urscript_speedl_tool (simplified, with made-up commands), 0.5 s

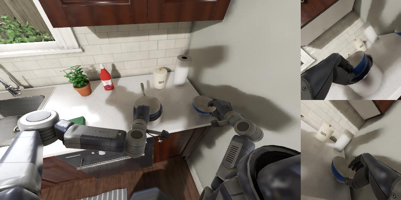R 351 501 414, -1 86 51, -1 -51 86, 32, tips 15 23 125, 21 70 126, 4 70 125, -13 71 122, -28 73 109. L -21 480 355, 3 87 50, -4 50 -87, 0, tips 15 -40 123, 21 -52 126, 4 -55 125, -12 -61 121, -28 -50 109. Camera 602, 0 71 70, 100 0 0

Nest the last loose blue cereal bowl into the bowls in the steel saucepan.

right: speedl(in_tool([-0.001, -0.005, 0.012, 0.00, 0.00, 0.00]), a=5)
right: rq_move(176)
right: set_thumb([0.000, 0.006, 0.000])
right: set_index([0.000, -0.006, 0.000])
right: set_middle([0.000, -0.004, -0.001])
right: set_ring([0.000, -0.006, 0.000])
right: set_little([0.000, -0.005, 0.000])
left: speedl(in_tool([0.000, 0.005, 0.009, -0.01, 0.00, 0.00]), a=5)
left: rq_move(255)
left: set_thumb([0.000, 0.015, 0.011])
left: set_index([0.002, -0.010, 0.007])
left: set_middle([-0.001, -0.004, 0.003])
left: set_ring([0.000, -0.003, 0.000])
left: set_little([0.000, 0.000, 0.000])
